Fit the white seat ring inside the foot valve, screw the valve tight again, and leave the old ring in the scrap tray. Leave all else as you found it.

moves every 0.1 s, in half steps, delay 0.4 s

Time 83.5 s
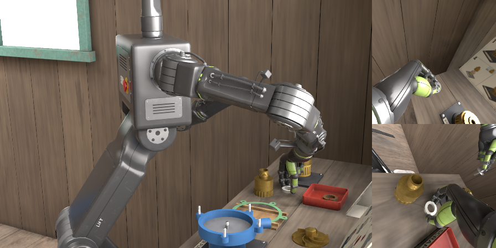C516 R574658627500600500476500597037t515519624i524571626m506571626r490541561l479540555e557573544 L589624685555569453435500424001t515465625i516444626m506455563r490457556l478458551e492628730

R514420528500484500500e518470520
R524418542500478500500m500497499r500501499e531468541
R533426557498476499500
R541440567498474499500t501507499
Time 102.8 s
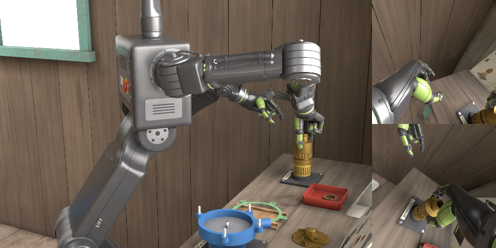C516 R590631649500600500555500584048t514515624i525579625m506579625r490543556l478541551e565551559 L576624698558569457440501420032t515486624i515420625m506456574r490460566l478461560e479627740

R496502498499606502500
R496502498499608502500e521516600
R496500498499606502500
R496500500499606502500e508526594
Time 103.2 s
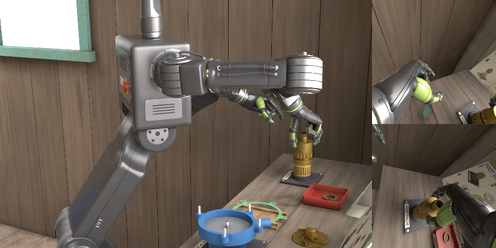C516 R590631649500600501593500536048t515515624i525579625m506578625r490543556l478541551e568559563 L576624698558569457440501420032t515486624i515420625m506456574r490460566l478461560e479627740

R496500500498606504500e504502590
R496500500498602504500e497468590 Le496498498
R497500501498572504500t504524496e495468563
R496498500499532502500
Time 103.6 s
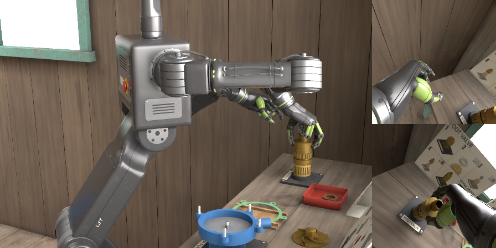C516 R590631649501600501592500460048t515515624i525578625m506578625r490543556l478541551e572562582 L576624698558569457440501420032t515486624i515420625m506456574r490460566l478461560e479627740

hold
hold
R498500499501498503500t503520497i498490499m500491498
R501502498t501508499i499496499m500496499
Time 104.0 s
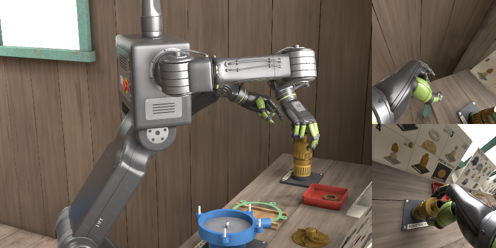C516 R590631649501600500553499415048t514515624i525578625m506578625r490543556l478541551e572559598 L576624698558569457440501420032t515486624i515420625m506456574r490460566l478461560e479626740

R501502498500496500500t500499500i500501500m500501500
R501502498500486500500t500498500i501503500m500503500
R499500497500450500500t500496500i501505500m500505500e501478472
R499498497500410500500t500494500i500506500m500507500r500499504l500499503
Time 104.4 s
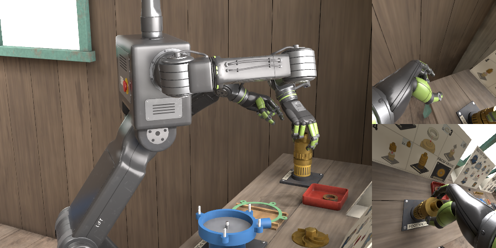C516 R590631649500600500553500415049t515515624i524579625m506578625r490543556l478541551e572559599 L576624698558569457440501420032t515486624i515420625m506456574r490460566l478461560e479627740

R497496497501392498500t500494500i499504500m500504500r500499503
R495496496501390498500t500498500r500498507l501498506e494470415
R494498498501388498500i499500500r500499504l501499503
R496496498501388498500e483482406
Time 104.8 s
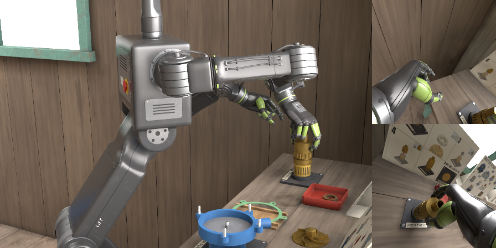C516 R590631649500600500573500431057t515511624i525583625m506582625r490543556l478541551e572557596 L576624698558569457440501420032t515486624i515420625m506456574r490460566l478461560e479627740

R496496498501390498500t500501500r500500502l500500502
R498496499501390498500r500500502l500500503e476486423
R496498498501400498500r500500502l500500502
R498496499501412498500r500500502l500500502e483458478
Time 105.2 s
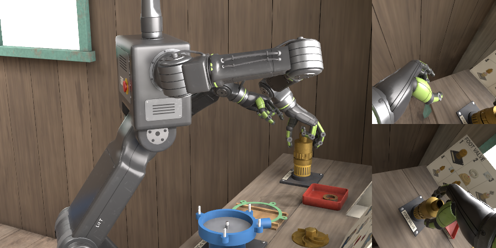C516 R590631649500600500600500507063t515508624i524585625m506586625r490541562l479539556e571552579 L576624698558569457440501420032t515486624i515420625m506456574r490460566l478461560e479627740

R500496500502426501500l501500501e489434517
R502494501503444499500
R504494502502460496500e496466524
R504496502502468496500
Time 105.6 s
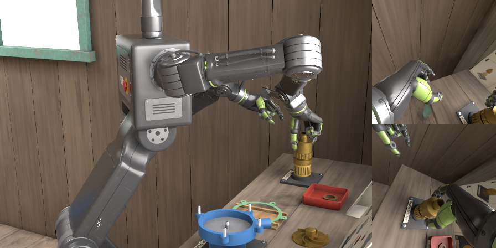C516 R589631649500600499567501574062t515508624i524585625m506586625r490541564l478539558e566548563 L576624698558569457440501420032t515486624i515420625m506456574r490460566l478461560e479627740

R502498501501468498500r500499501
R498498499500466500500
R497500497500464500500e506576466
R499498497499452497500e506586476
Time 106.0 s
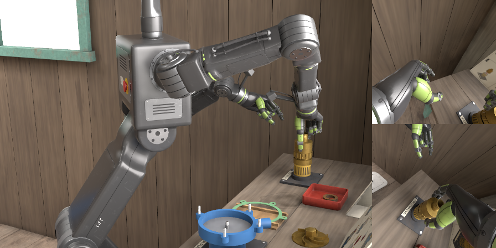C516 R589631649500600500533500594062t515508624i524585625m506586625r490541565l479539559e565537567 L576624698558569457440501420032t515486624i515420625m506456574r490460566l478461560e479627740

R498498499499432497500e508600492
R498498499499418497500e512598518 Le500498504
R498498499499406497500
R497498501499394497500
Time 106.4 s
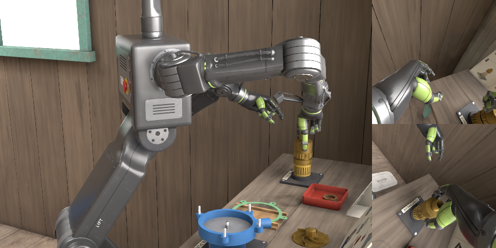C516 R589631649500600500508500600062t515508624i524585625m506586625r490540566l479539559e566549561 L576624698558569457440501420032t515486624i515420625m506456574r490460566l478461560e479627740

R497500503499388497500
R497498501499388497500e520504608
R496498500497386497500
R496498498497394497500e507484607
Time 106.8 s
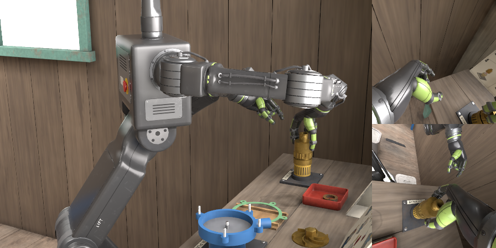C516 R589631649500600500447500585062t515508624i524585625m506586625r490540566l479539559e568567564 L576624698558569457440501420032t515486624i515420625m506456574r490460566l478461560e479626740

R498498499496434498500
R500494500499474497500
hold
R500498496
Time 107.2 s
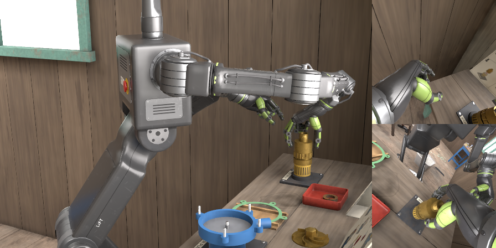C516 R589631649500600501402499519062t515508624i524585625m506586625r490540566l479539559e572570585 L576624698558569457440501420032t515486624i515420625m506456574r490460566l478461560e479626740

hold
hold
hold
hold
